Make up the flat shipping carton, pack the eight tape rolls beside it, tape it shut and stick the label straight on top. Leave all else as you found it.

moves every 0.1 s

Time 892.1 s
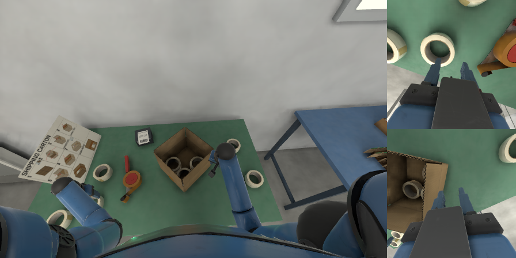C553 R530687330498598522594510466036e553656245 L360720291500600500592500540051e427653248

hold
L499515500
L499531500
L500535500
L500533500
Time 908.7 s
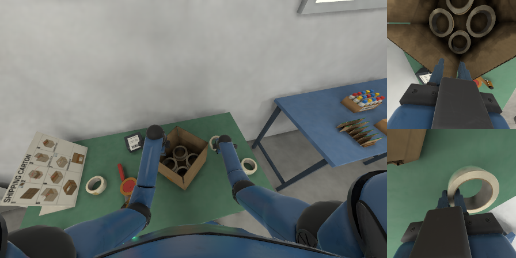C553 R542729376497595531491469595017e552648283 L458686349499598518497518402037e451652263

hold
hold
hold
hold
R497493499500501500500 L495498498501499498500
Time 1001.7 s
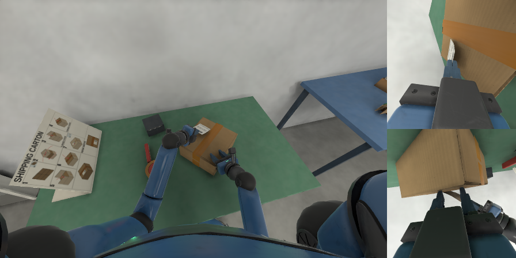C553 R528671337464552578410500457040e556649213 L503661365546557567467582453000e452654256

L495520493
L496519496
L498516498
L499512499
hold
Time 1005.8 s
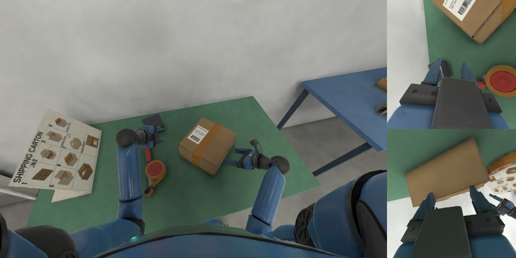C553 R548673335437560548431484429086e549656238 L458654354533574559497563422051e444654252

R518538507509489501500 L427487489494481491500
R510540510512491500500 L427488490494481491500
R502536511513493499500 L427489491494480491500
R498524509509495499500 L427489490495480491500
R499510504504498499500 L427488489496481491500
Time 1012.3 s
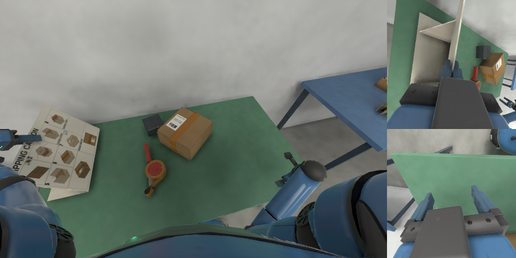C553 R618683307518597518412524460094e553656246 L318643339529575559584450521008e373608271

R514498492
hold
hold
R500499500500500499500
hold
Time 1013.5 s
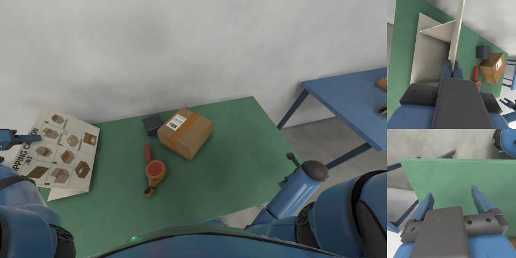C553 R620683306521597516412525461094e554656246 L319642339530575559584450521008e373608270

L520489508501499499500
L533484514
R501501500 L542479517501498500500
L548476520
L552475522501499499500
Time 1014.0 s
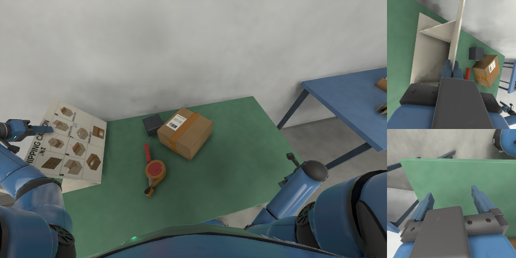C553 R620683306521597516412525461094e554656246 L337634347527575560583450524008e384621273

L554474523502499499500
L555473523503499499500
L555473522503499499500
L556474521501498498500
L557475520501498498500
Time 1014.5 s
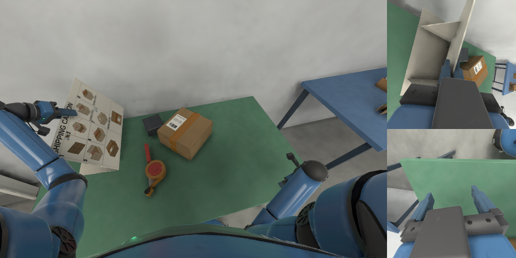C553 R620683306521597516412525461094e554656246 L367620360527572564583449522011e397628281

L557475519502498498500
L558476518502498497500
L559477518501498497500
L560479517501499497500
L561481515501500497500
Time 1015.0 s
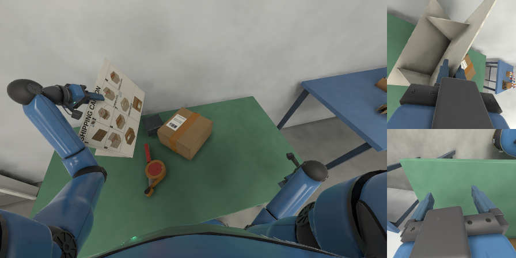C553 R620683306521597516412525461094e554656246 L399608371530568567583446517018e410630289

L562484513500500497500
L563487511500500498500
L564490509500501499500
L565492507499502498500
L565493504499502498500
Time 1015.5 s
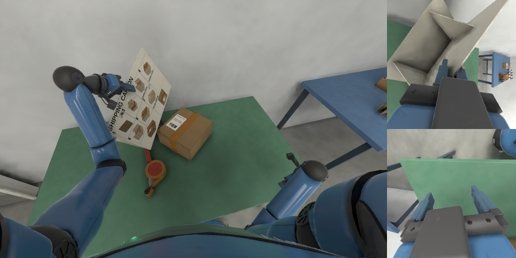C553 R620683306521597516412525461094e553656246 L430602377537566565584446508021e426629298

L565494502499502499500
L565495499499502499500
L565496496499503499500
L565497494499504499500
L569500492498507497500
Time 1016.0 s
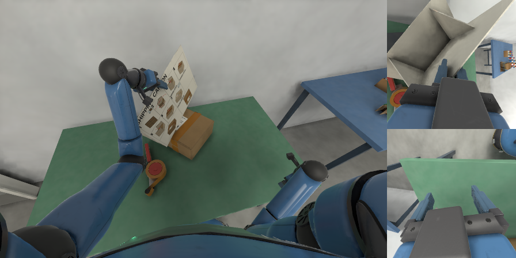C553 R620683307521596516412526461094e554656247 L470599379543567560586450494023e445628303

L570501491496510496500
L569502491495511496500
L567502487495511499500
L568504481495514498500
L567507479493516497500
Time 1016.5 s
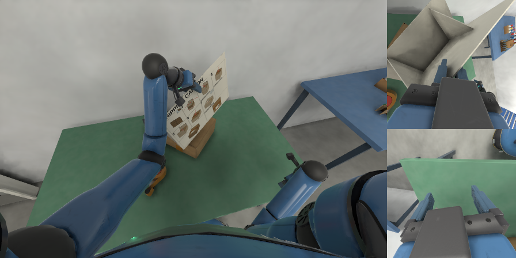C553 R620683307521596516412526461094e554656247 L506599373556571543583451474024e463624305

L566511480494516497500
L564517479495517498500
L559524479496518499500
L553529479498520501500
L549533480499521501500
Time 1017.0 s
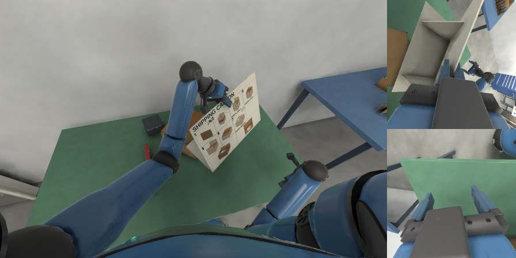C553 R619683306521597516412525461094e553656246 L539611362568572514567447448009e475623300

L544535482499521500500
L537536486500521500500
L532535489500520500500
L526531491501519500500
L522527491501518501500
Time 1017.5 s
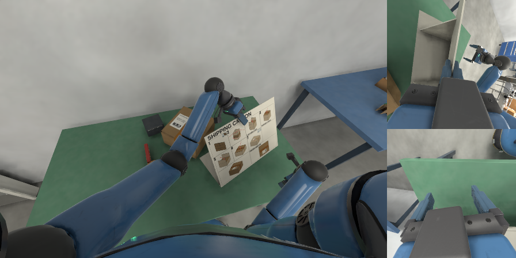C553 R619683306521597516412525461094e553656246 L559630354567573487543448426008e483619299

L519525492501516501500
L516522494501514501500
L514520495501513501500
L509518497500509500500
L501516500500504500500
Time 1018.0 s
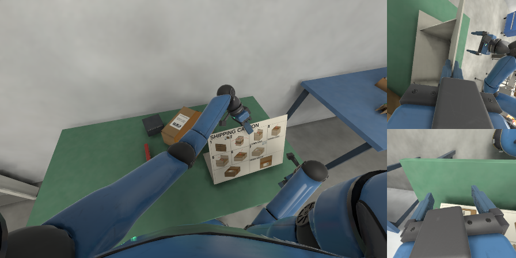C553 R619683306521597516412525461094e553656246 L568642352560575472524450417008e489610302

L496513501
L496509500
L497506500
L499503500
hold
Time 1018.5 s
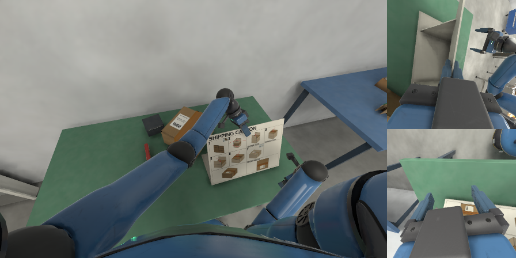C553 R619683306521597516412525461094e553656246 L567648352558576471523450416008e489610303

hold
hold
L500501500500500498540
L500501500500500498540
L500500500500500498540
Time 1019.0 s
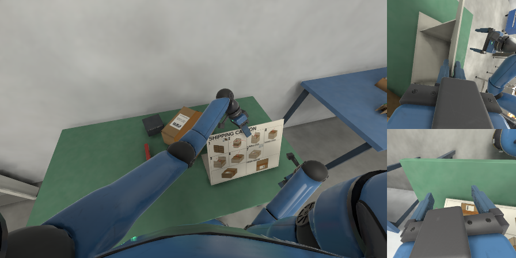C553 R619683306521597516412525461094e553656246 L567649352559575471523450417023e489610303

L500500500500500499534
hold
L501499500
hold
hold
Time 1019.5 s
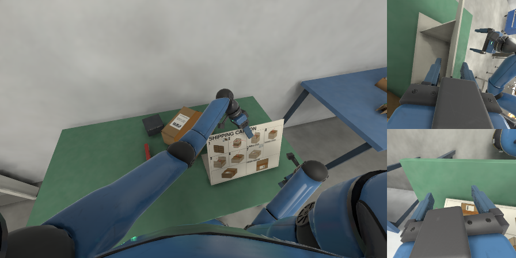C553 R619683306521597516412525461094e553656246 L567649352559575471522450417050e489610303

L494492503
L484479508
L476470511
L474469512
L466477513500495500540
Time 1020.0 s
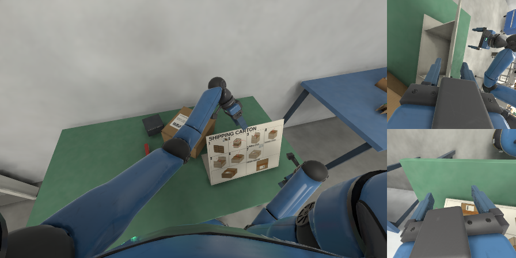C553 R620683306521597516412525461094e553656246 L558637356559575471523450416050e485610305

L450490513499486501540
L436501512499480502540
L430506511500478502540
L429510509502478502527
L430514507504480503500
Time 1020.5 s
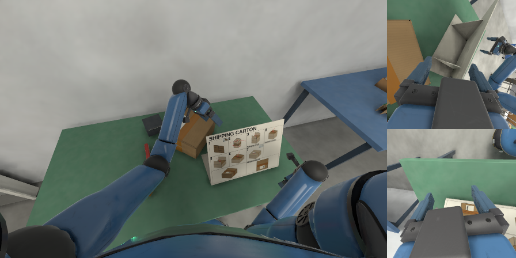C553 R620683306521597516412525461094e554656246 L520638363563577497554453431094e466628299

L431517503507483505500
L431520500509486507500
L430522497510487509500
L430523494510489510500
L429524492509490511500
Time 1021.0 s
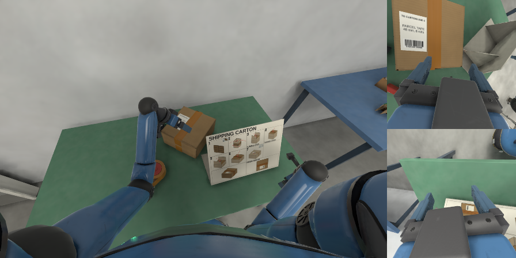C553 R620683306521597516412525461094e553656246 L482649361549584526576474441094e450644282

L429524492509490513500
L429523491509490514500
L429522490508490514500
L443518492506491511500
L471510496503495506500
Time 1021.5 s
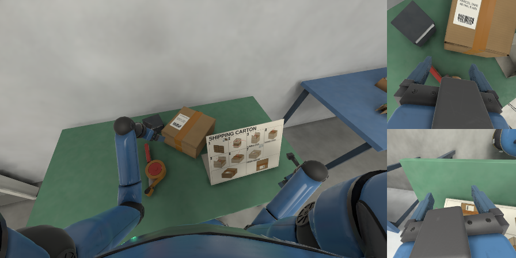C553 R620683306521597516412525461094e554656246 L449659356525587543588498453094e442651265

hold
L500500500
hold
L500500500
hold
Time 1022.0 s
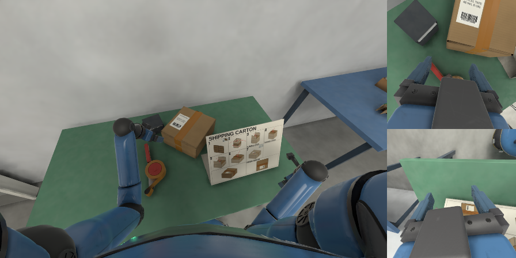C553 R619683306521597516412525461094e553656246 L447660356523587544589500454094e442652264

hold
hold
hold
hold
hold
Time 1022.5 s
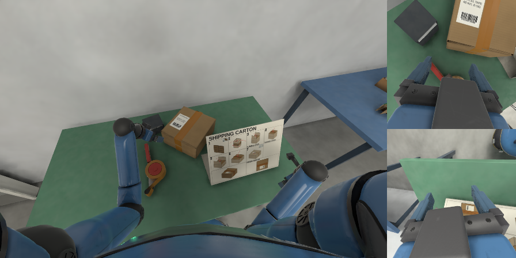C553 R619683306521597516412525461094e553656246 L447660356523587544589500454094e442652264

hold
hold
hold
hold
hold
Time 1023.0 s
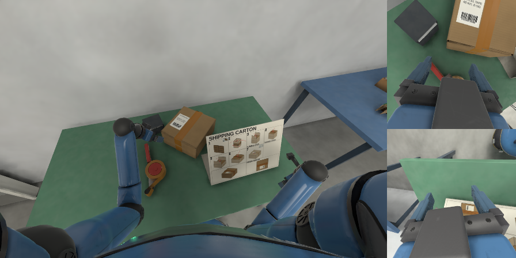C553 R620683306521597516412525461094e553656246 L447660356523587544589500454094e442652264

done
